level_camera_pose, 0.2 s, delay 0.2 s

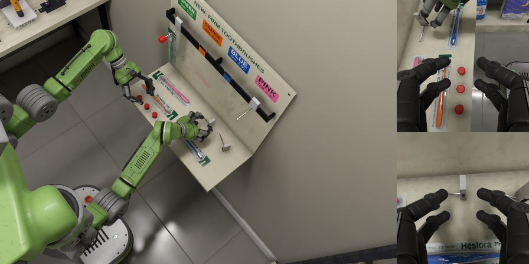R 145 1327 594, 61 67 42, 59 -2 -81, 40, tips 18 -28 147, 18 28 147, -18 28 147, -18 -28 147. L -89 1250 674, 54 72 -44, -72 12 -68, 36, tips 18 26 147, 18 -26 147, -18 -26 147, -18 26 147. Base. Camera 1389, 9 92 39, 100 -10 0
R536832398561567542559498419040t500500500i500500500m500500500r500500500 L478813418554572456428512432036t500500500i500500500m500500500r500500500 B500500500

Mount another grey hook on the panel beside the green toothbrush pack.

R538834400561567542559498419040t500499500i500501500 L478813418554572456428512432037t500499500
